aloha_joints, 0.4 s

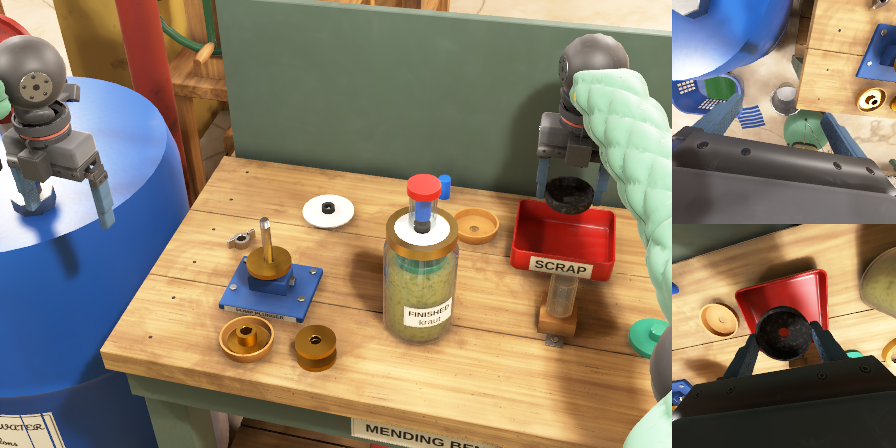R joints 104 17 -104 44 -74 92 -161, 1062 -188 930, 0 0 -100, 11 -99 0, 70. L joints 122 65 -106 105 106 -99 39, 714 436 999, 0 0 -100, 0 -100 0, 110. Torso joints 449. Camera 34 -240 1687, 71 30 -64, 36 -93 -3
[2.128, 1.131, -1.856, 1.828, 1.845, -1.721, 0.685, 1.00, 1.809, 0.303, -1.815, 0.760, -1.288, 1.612, -2.816, 0.64, 0.449]

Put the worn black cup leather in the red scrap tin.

[2.128, 1.131, -1.856, 1.828, 1.845, -1.721, 0.685, 1.00, 1.807, 0.302, -1.817, 0.750, -1.292, 1.610, -2.826, 0.61, 0.449]
